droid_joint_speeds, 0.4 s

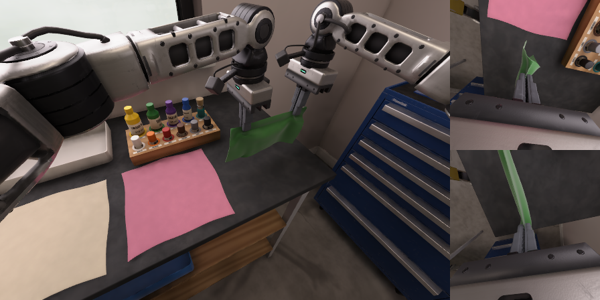R joints 87 43 -76 74 -90 100 -76, 530 -266 152, -3 9 -100, 95 30 0, 2. L joints 94 -11 -86 53 92 -93 -8, 481 -113 153, 1 -4 -100, 96 30 0, 2. Torso joints 439. Base. Head -8 45. Camera 121 -11 435, 70 -10 -71, -14 -99 0

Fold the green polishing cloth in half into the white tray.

[-0.01, 0.02, 0.03, 0.31, 0.04, 0.01, 0.41, 0.97, 0.00, 0.31, 0.04, 0.47, 0.01, -0.05, 0.04, 0.97, 0.000, 0.000, 0.000, 0.000, 0.00, 0.00]
